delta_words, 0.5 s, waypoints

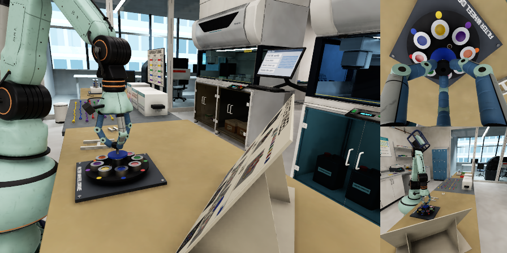R -203 227 608, 0 100 0, -58 0 82, 23, tips 0 -21 145, 18 10 145, -15 9 145. Base. Camera 328, 1 27 96, 100 -4 0

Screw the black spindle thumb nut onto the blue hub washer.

R down 10 close 15t500510496i488492493m511492493 B500500500
